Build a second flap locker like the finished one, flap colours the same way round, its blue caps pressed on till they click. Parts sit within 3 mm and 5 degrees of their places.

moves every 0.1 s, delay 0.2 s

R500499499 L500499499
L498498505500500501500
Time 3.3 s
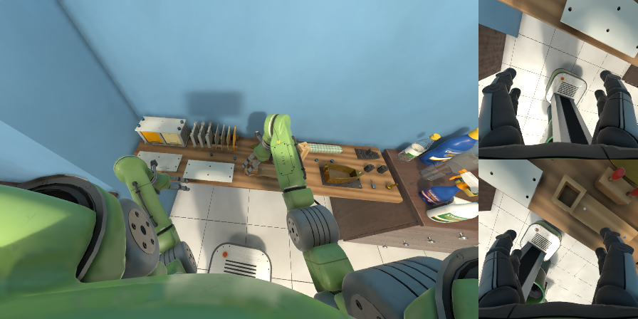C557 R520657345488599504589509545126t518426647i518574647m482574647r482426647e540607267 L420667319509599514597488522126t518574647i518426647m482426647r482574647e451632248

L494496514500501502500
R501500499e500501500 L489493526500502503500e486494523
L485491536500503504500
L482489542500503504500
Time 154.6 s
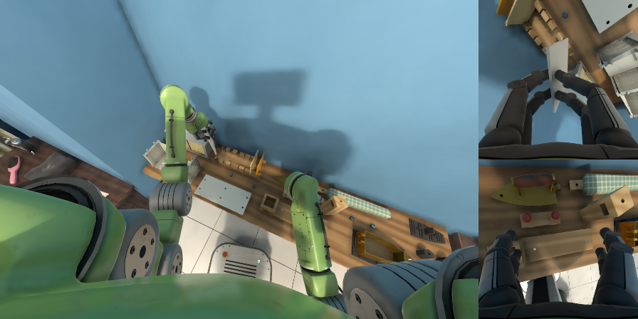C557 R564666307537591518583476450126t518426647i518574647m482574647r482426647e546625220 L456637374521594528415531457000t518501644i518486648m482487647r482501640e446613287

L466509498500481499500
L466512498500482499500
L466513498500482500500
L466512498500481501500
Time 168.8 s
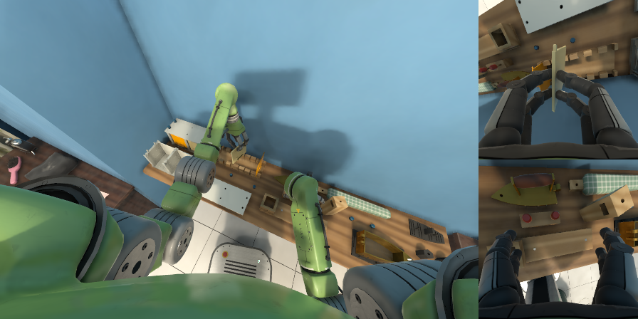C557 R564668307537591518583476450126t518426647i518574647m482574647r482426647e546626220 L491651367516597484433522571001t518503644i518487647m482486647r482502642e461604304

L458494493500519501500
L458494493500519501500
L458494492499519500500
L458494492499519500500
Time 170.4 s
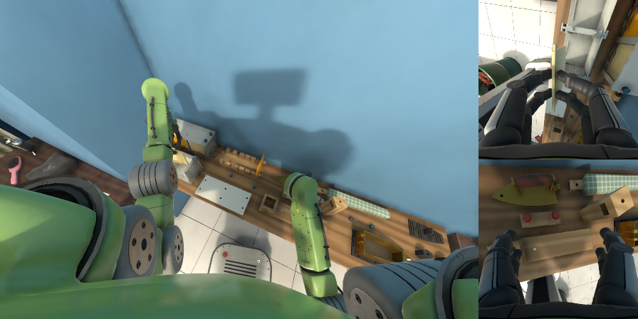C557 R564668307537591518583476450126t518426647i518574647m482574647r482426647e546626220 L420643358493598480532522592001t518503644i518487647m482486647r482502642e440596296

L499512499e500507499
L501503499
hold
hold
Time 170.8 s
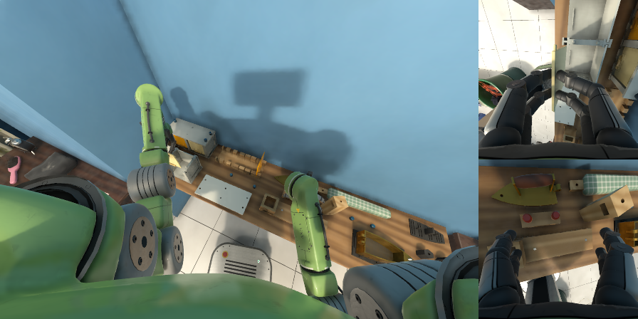C557 R564667307537591518583476450126t518426647i518574647m482574647r482426647e547625220 L414647357491598480541522588001t518503644i518487647m482486647r482502642e438599295

hold
hold
hold
L501499499
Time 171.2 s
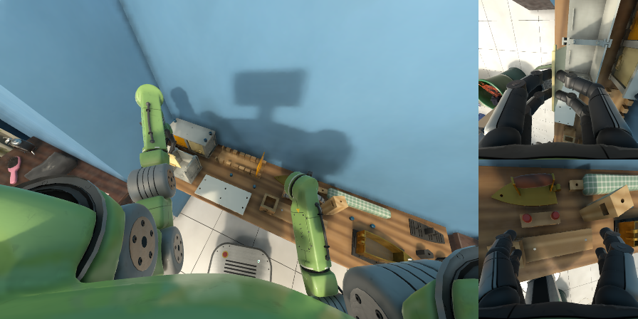C557 R564667307537591518583476450126t518426647i518574647m482574647r482426647e546625220 L414647357490598480541522588001t518503644i518487647m482486647r482502642e438599295

hold
hold
L500501499499500496500
L498503500497500493500
L498504501498500495500
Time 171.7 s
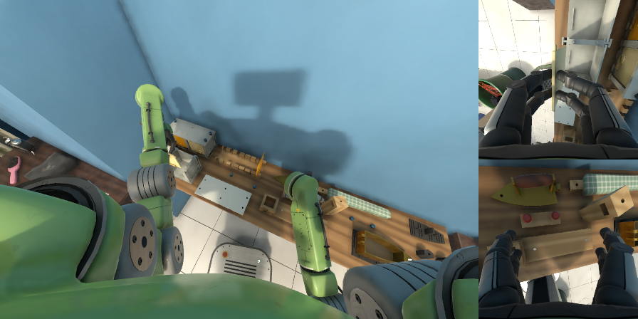C557 R564667307537591518583476450126t518426647i518574647m482574647r482426647e546625220 L414647357493598480542522588001t518503644i518487647m482486647r482502642e437599296

L499505500
L500505499
L501506499500500500500
L499505499
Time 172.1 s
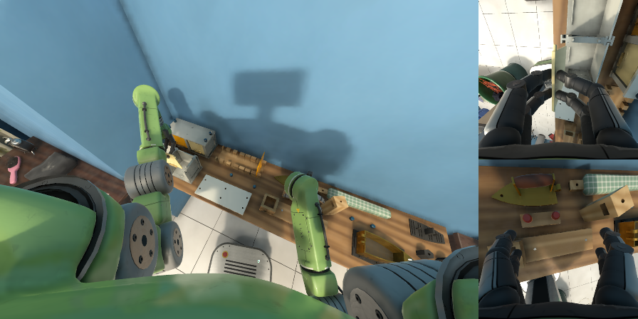C557 R564667307537591518583476450126t518426647i518574647m482574647r482426647e547625220 L413649357497597478543522588001t518503644i518487647m482486647r482502642e436598297

L497503500
L497504500
L499507500
L504511498502500503500
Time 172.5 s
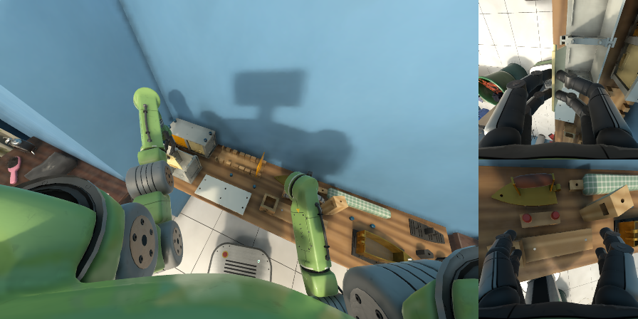C557 R564667307537591518583476450126t518426647i518574647m482574647r482426647e546625220 L412652358497597477543522588001t518503644i518487647m482486647r482502642e435600298

L508514495503500506500
L507519493501500507500
L504523493500500506500
L502526495
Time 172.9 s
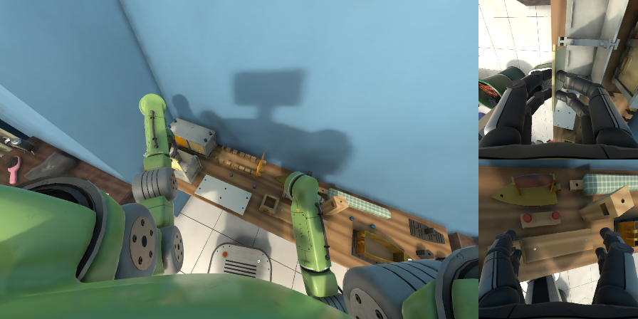C557 R564667307537591518583476450126t518426647i518574647m482574647r482426647e546625220 L414659356490597479541523588001t518503644i518487647m482486647r482502642e438608295

L501527498
L500527499
L500525500
L500518499500500500500
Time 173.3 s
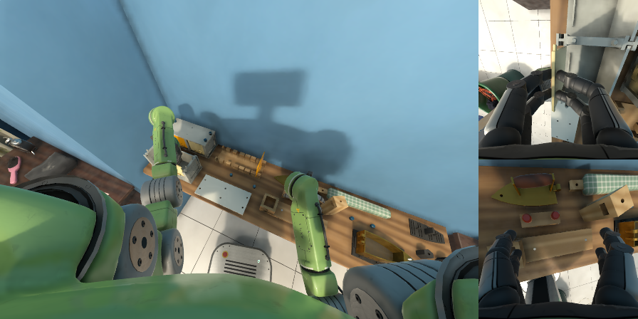C557 R564667307537591518583476450126t518426647i518574647m482574647r482426647e546625220 L414669355488597479541524588001t518503644i518487647m482486647r482502642e439614294

L500512498
L501508498
L501507499
L500505499
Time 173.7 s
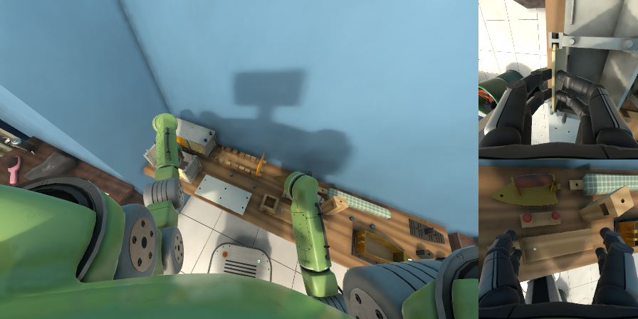C557 R564667307537591518583476450126t518426647i518574647m482574647r482426647e546625220 L414677355488597479541524588001t518503644i518487647m482486647r482502642e439618293

L500501499
hold
hold
L500500499t500498499i500501500m500501500r500499500
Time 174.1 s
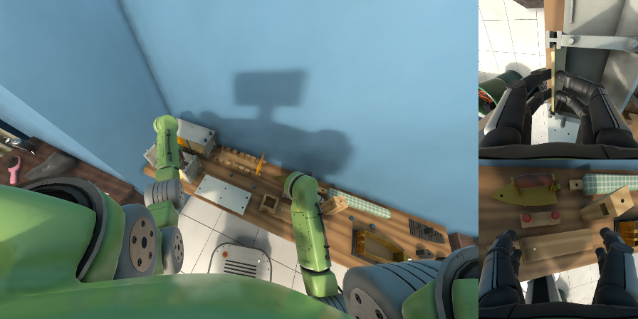C557 R564667307537591518583476450126t518426647i518574647m482574647r482426647e546625220 L414678356488597479541524588001t518503644i518486647m482486647r482502642e439619293

Lt500499500i500501500
Lt500501500i500500499m500500499r500501500
Lt500502500i500499500m500499500r500501500
Lt500502500i500499500m500499500r500502500
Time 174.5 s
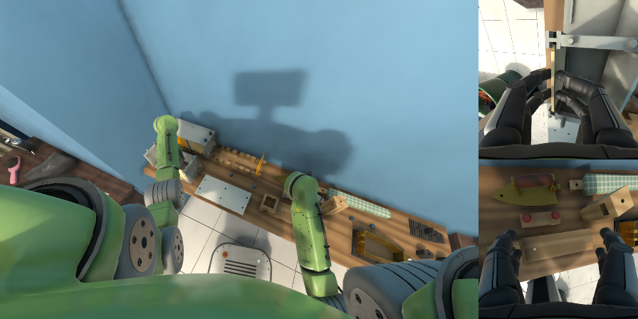C557 R564667307537591518583476450126t518426647i518574647m482574647r482426647e546625220 L414678356488597479541524588002t518503644i518485647m482485647r482503642e439619293

Lt500503500i500498500m500498500r500503500
Lt500508501i500495500m500495500r500508501
Lt500514502i500492500m500492500r500514503
Lt500513502i500495500m500495500r500513504
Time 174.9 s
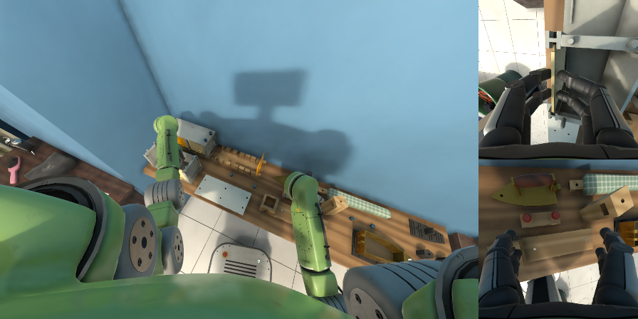C557 R564667307537591518583476450126t518426647i518574647m482574647r482426647e546625220 L414679355488597479541524588007t518506644i518484647m482483647r482505642e439619293

Lr500510503
Lt500504501r500506502
hold
hold
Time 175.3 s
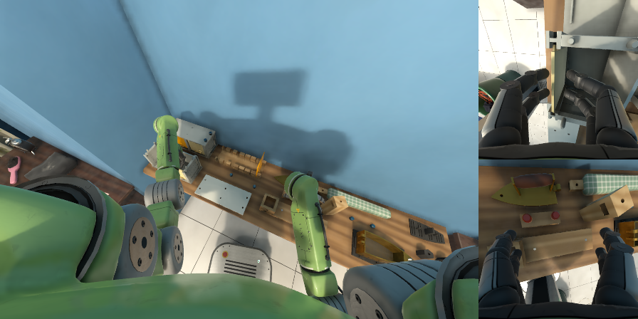C557 R564667307537591518583476450126t518426647i518574647m482574647r482426647e546625220 L414679355488597479541524588027t518521646i518478647m482478647r482520646e439619293

hold
L501498499
L501490499
L504480499500498500500
L517471499500492500500
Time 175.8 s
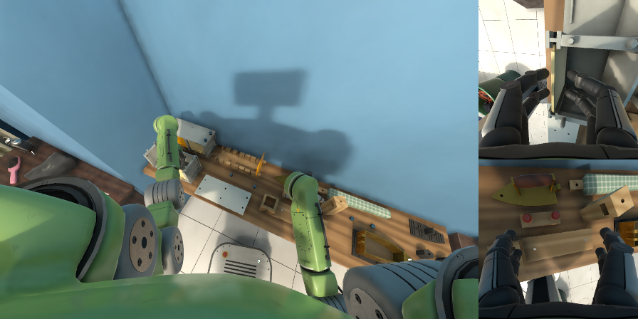C557 R564667307537591518583476450126t518426647i518574647m482574647r482426647e546625220 L414677355488597479541524588027t518521647i518478647m482478647r482521647e439618293

L531465499500486500500
L539463499500483500500
L541464499500482500500
L541470499500481499500
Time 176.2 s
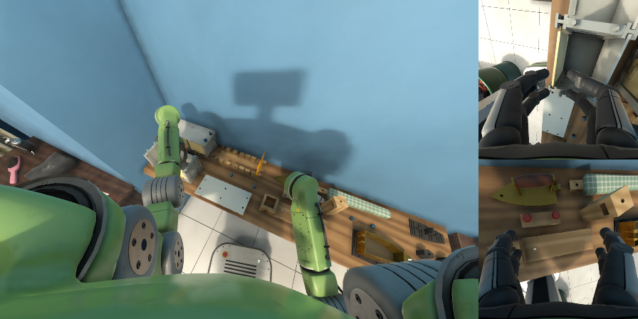C557 R564667307537591518583476450126t518426647i518574647m482574647r482426647e547625220 L426663355491597478525523594027t518521647i518478647m482478647r482521647e442609293

L541477499500481499500
L540487499499481499500
Re500499500 L540496499499481499500e510494501
L540507499500481499500
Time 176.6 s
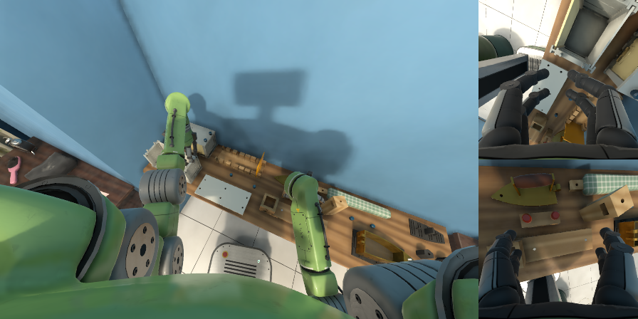C557 R564667307537591518583476450126t518426647i518574647m482574647r482426647e546625220 L443653355498597477498523597028t518521647i518478647m482478647r482521647e447598293

L540515499500481499500
L540521499500481499500
L539524498501482499500
L531520498501486500500
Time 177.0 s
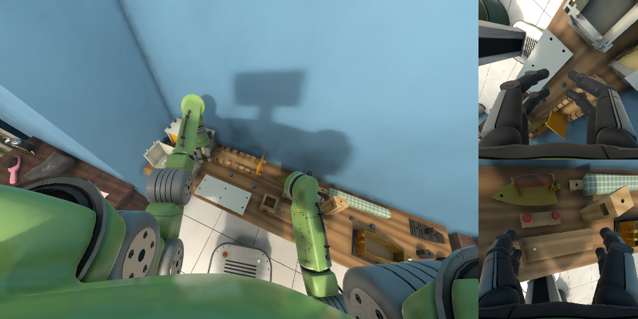C557 R564667307537591518583476450126t518426647i518574647m482574647r482426647e546625220 L461659355505597477470524593028t518521647i518478647m482478647r482521647e451600292

L522515499500490500500
L512507500500494499500
L503502499
hold
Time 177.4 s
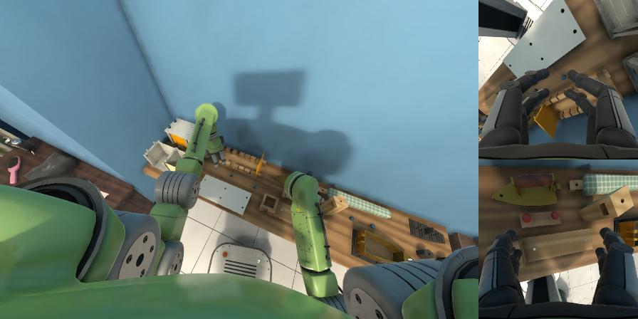C557 R564667307537591518583476450126t518426647i518574647m482574647r482426647e546625220 L471666355509597478456523587028t518521647i518478647m482478647r482521647e454603292

hold
hold
hold
B499503497
B497513490
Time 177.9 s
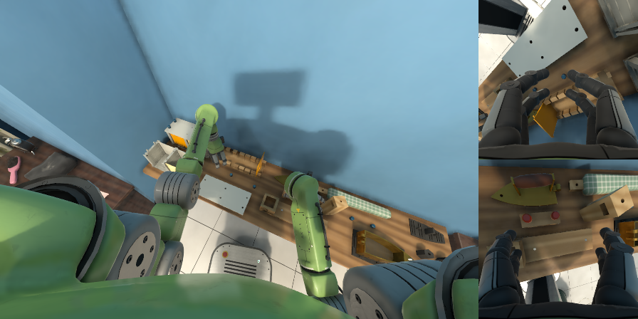C557 R564667307537591518583476450126t518426647i518574647m482574647r482426647e546625220 L471666355509597478456523587028t518521647i518478647m482478647r482521647e454603292

B494526479
B492539469
B490549461
B489553458
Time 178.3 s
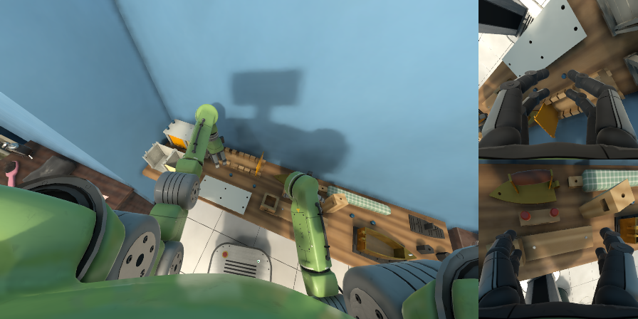C557 R563667307536591518583477450126t518426647i518574647m482574647r482426647e540625219 L469666354509597478456523587028t518521647i518478647m482478647r482521647e449603292

B488554457
B489550459
B491543464
B493533473
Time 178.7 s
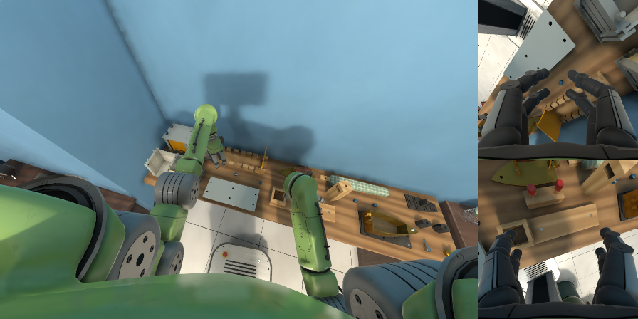C557 R565666307537591518583476450126t518426647i518574647m482574647r482426647e545625220 L472666355510597479456523587028t518521647i518478647m482478647r482521647e454603293

B496520484
hold
hold
hold
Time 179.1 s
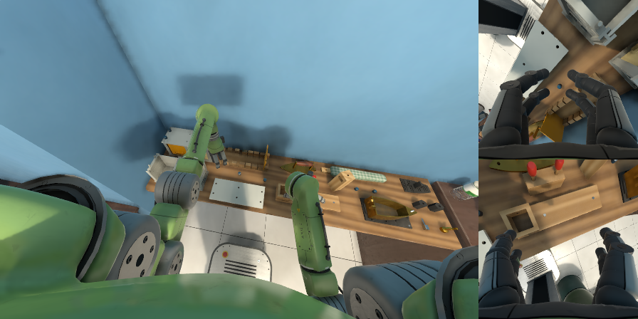C557 R566666307538591518583476450126t518426647i518574647m482574647r482426647e548625220 L472666355510597478456524587028t518521647i518478647m482478647r482521647e456603292

hold
hold
hold
hold
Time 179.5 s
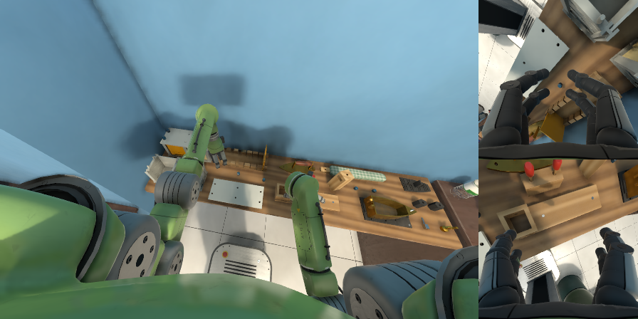C557 R564667307537591518583476450126t518426647i518574647m482574647r482426647e545625220 L470666355509597478456523587028t518521647i518478647m482478647r482521647e452603292

hold
hold
hold
L509500502501496500500
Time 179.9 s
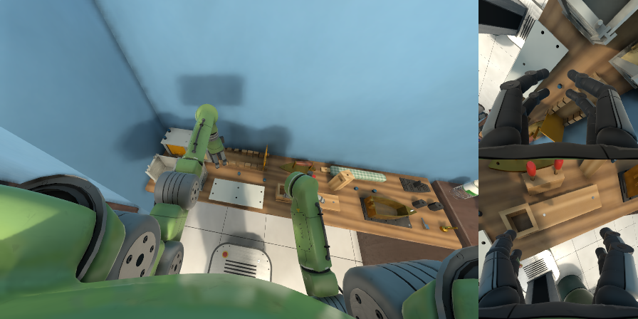C557 R565666307537591518583476450126t518426647i518574647m482574647r482426647e547625220 L471666355509597478456523587028t518521647i518478647m482478647r482521647e455603292

L518500506502492500500
L529501511503488500500
L536502514504485501500
L540502516505483501500
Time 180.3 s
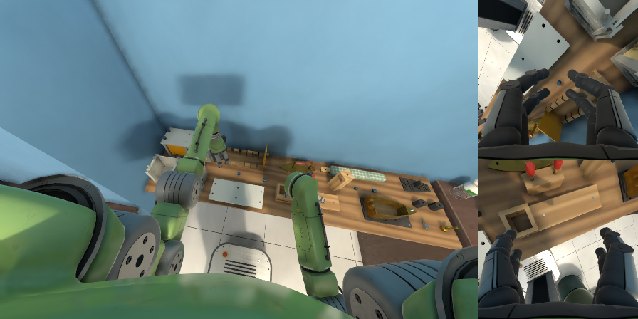C557 R564667307537591518583476450126t518426647i518574647m482574647r482426647e546625220 L476666357511598481449522583028t518521647i518478647m482478647r482521647e456603293

L541502516505483500500
L540502516505483500500
Re500499501 L540502516505483500500e517503510
Re500498501 L540502516505482500500e519505510
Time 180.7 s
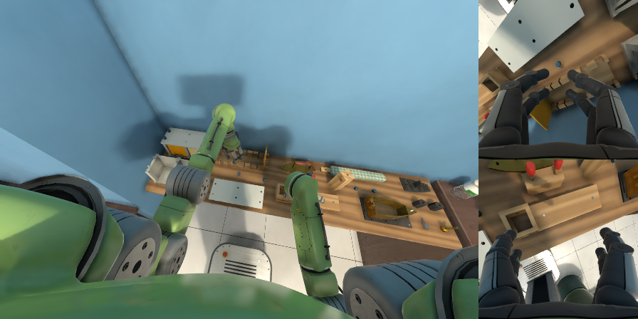C557 R564667307537591518583476450126t518426647i518574647m482574647r482426647e546625220 L494668364513599490430516569028t518521647i518478647m482478647r482521647e463602297

L540501516505482500500
L541501516505483500500
L541502516505483500500
L540502516505483500500
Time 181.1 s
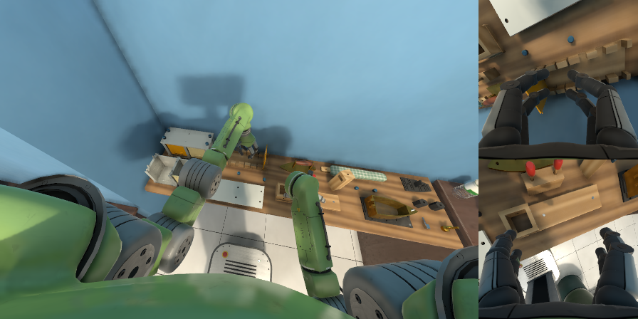C557 R564665307537591518583476450126t518426647i518574647m482574647r482426647e546623220 L509668370514599498416513552028t518521647i518478647m482478647r482521647e469602301

L539501515505483500500
L532501512505486500500
L523501509504490500500
L511500504
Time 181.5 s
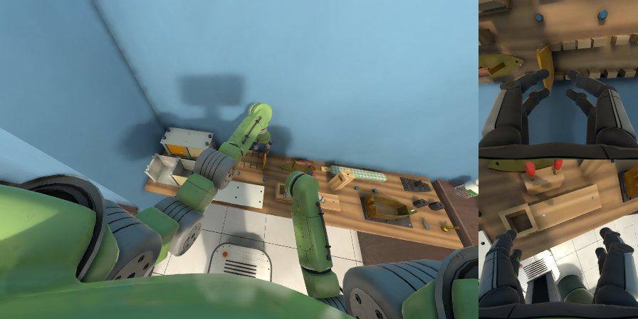C557 R564666307537591518583476450126t518426647i518574647m482574647r482426647e546623220 L529669378512599509404509527028t518521647i518478647m482478647r482521647e482597307

L502498501501498499500
hold
L498499499
Lt500491500i500503499m500503499r500495501
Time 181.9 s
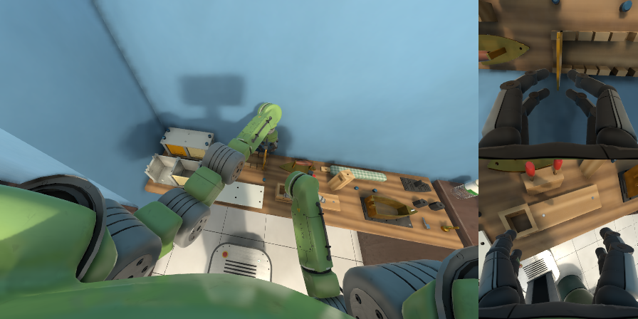C557 R564666307537591518583476450126t518426647i518574647m482574647r482426647e546623220 L533669380511599512403508521028t518521647i518478647m482478647r482521647e484596308

Lt500492501m500503500
Lt500491500i500502500
Lt500495500m500501500r500494500
Lr500493499
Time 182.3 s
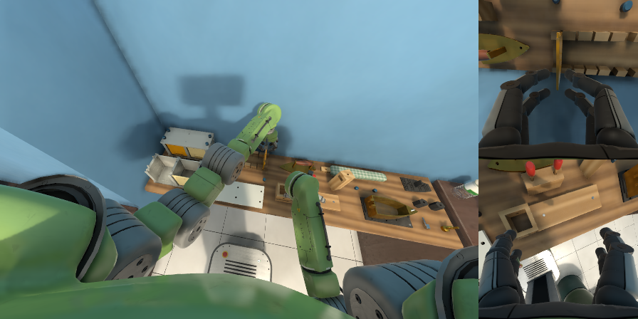C557 R564666307537591518583476450126t518426647i518574647m482574647r482426647e546623220 L533669380511599512403509521018t518514647i518480646m482480647r482518647e484596308

hold
Lt500499500r500496499
hold
Lr500499500
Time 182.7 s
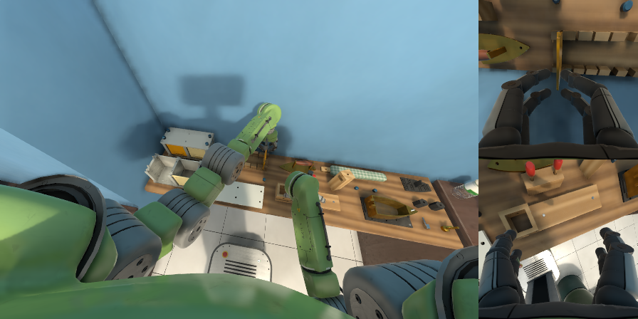C557 R564666307537591518583476450126t518426647i518574647m482574647r482426647e546623220 L533669380511599512403509521014t518510647i518480647m482481647r482511647e484596308

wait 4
L498499499
hold
hold
hold
Re500494500 L498510499
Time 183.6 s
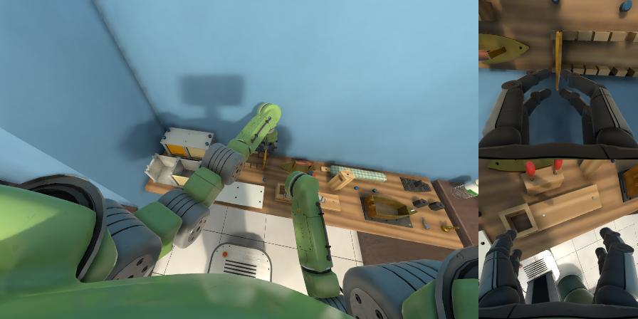C557 R564666307537591518583476450126t518426647i518574647m482574647r482426647e546623220 L533669380511599512403509521013t518510647i518480647m482481647r482510647e484596308

L497520499
L497523499
L499521499
L499512499
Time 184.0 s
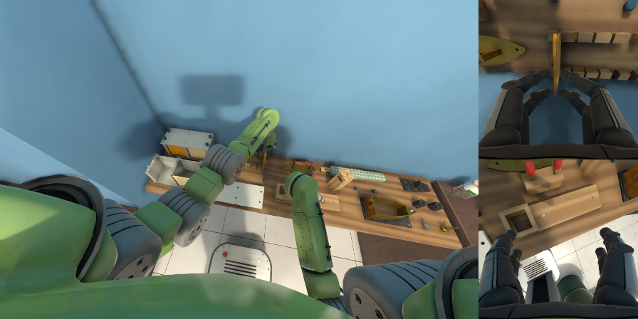C557 R564667307537591518583476450126t518426647i518574647m482574647r482426647e546623220 L532677380511599512403509521013t518510647i518480647m482481647r482510647e484599309

L499503499
hold
hold
Lt500495498i500505500m500504501r500494497
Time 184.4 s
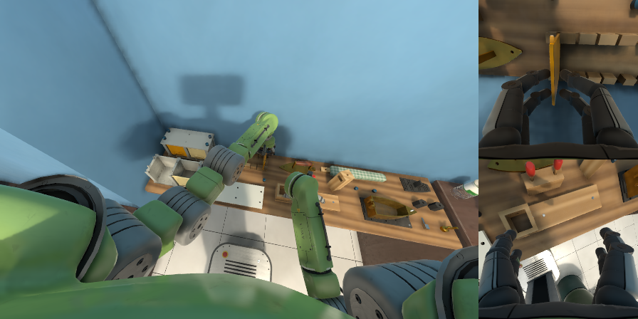C557 R564667307537591518583476450126t518426647i518574647m482574647r482426647e546623219 L532681380511599512403509521013t518510647i518480647m482481647r482510647e484600309

Li500504501r500494498
Li500504501m500504501
Li500505500m500506500
Li500507499m500506499
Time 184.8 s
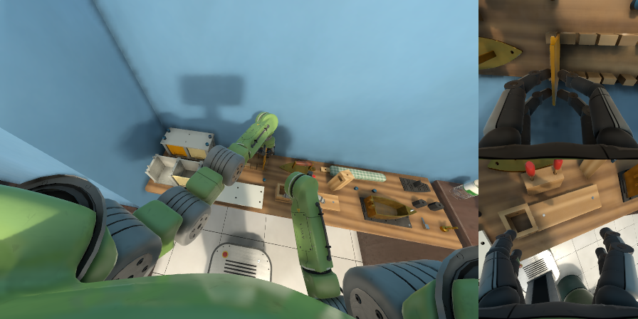C557 R564667307537591518583476450126t518426647i518574647m482574647r482426647e546623220 L532681380511599512403509521005t518505645i518484648m482484648r482505645e484600309

Li500507499m500507499r500500499
Li500507499m500507499
Lt501498499i500507498m500508498r500498498
Lt501496498i500508497m500509497r500495497
